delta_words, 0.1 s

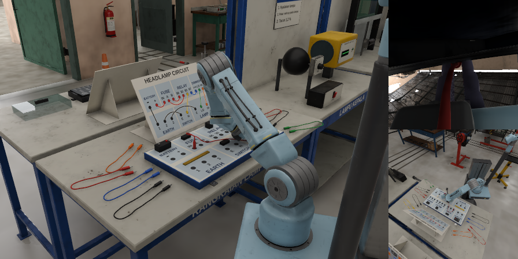R 259 650 1263, 79 59 13, -17 1 99, 11. Base. Camera 666, 0 43 90, 100 0 0

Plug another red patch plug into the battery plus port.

R left 4 up 40 near 2 tipleft 2 close 11 B500500500
